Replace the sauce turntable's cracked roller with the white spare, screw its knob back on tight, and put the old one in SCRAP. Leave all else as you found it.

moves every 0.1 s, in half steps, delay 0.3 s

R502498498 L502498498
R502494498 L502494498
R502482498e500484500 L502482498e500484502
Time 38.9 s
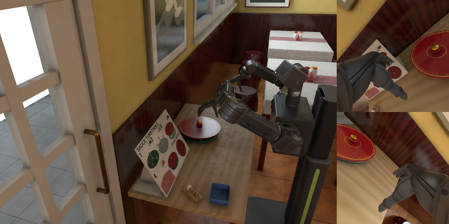C528 R609690683500600500404500529081t513490603i518589604m503590605r489590602l476588586e697680667 L551684584500600500596500471081t513510603i518411604m503410605r489410602l476412586e564633502

R500464498e500466500 L502466498e500468502
R500448496e498452502 L500448496e500452500
R502434496e496444504 L502436496e502446500
R502438496e496448502 L500440496e500448500
R502442498e498448502 L502444498e500448502
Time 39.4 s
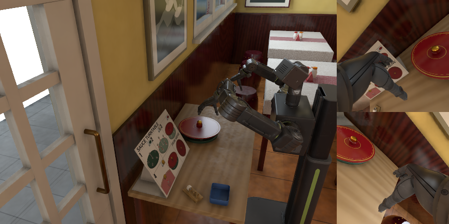C528 R609687684500600500404500529081t513490603i518589604m503590605r489590602l476588586e697678668 L551680585500600500596500471081t513510603i518411604m503410605r489410602l476412586e564630502

R500448498e498450500 L502448498e500448502
R500448498e500448500 L502448498e500448502
R502448498e500448500 L502448498e500448502
R502446498e500448500 L500448496e500450502
R502450498e500450500 L500450496e498452502
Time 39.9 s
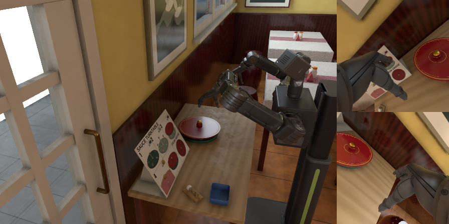C528 R609674683500600500404500529081t513490603i518589604m503590605r489590602l476588586e697667668 L551668584500600500596500471081t513510603i518411604m503410605r489410602l476412586e564619502

R502460496e504450498 L500460496e496454502
R502474496 L502476498e496468504
hold
hold
R500498498
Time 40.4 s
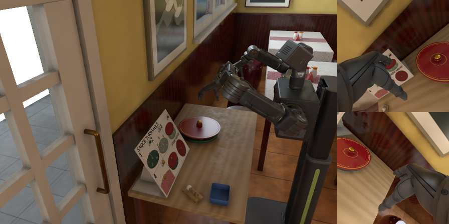C528 R609665683500600500404500529081t513490603i518589604m503590605r489590602l476588586e697656668 L551658584500600500596500471081t513510603i518411604m503410605r489410602l476412586e564608501

hold
hold
hold
B502498498
B510493492
B522486484
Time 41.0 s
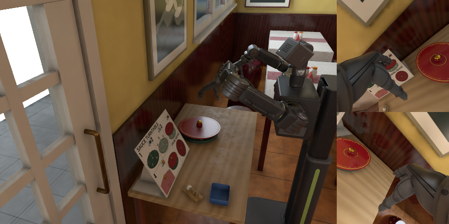C528 R609664683500600500404500529081t513490603i518589604m503590605r489590602l476588586e697653667 L551657585500600500596500471081t513510603i518411604m503410605r489410602l476412586e564606502

B534478475
B542471468
B547467464
B549466462
B548467463
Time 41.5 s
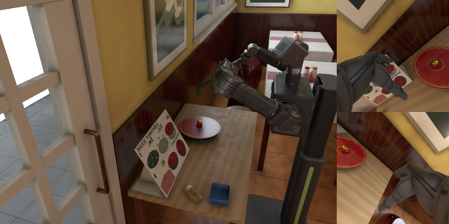C528 R609663695500600500406500535081t513490603i518589604m503590605r489590602l476588586e696653677 L546657600500600500594500465081t513510603i518411604m503410605r489410602l476412586e551606522

B543470467
B535476474
B524484482
B512492491
hold
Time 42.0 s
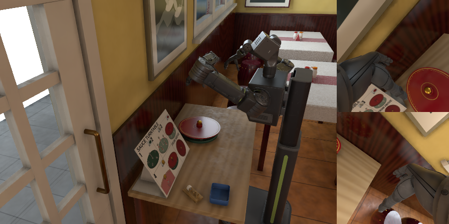C528 R611664724500600499411500546081t513490603i518589604m503590605r489590602l476588586e695653692 L536657637500600499589500454081t513510603i518411604m503410605r489410602l476412586e534606553

hold
hold
hold
hold
hold
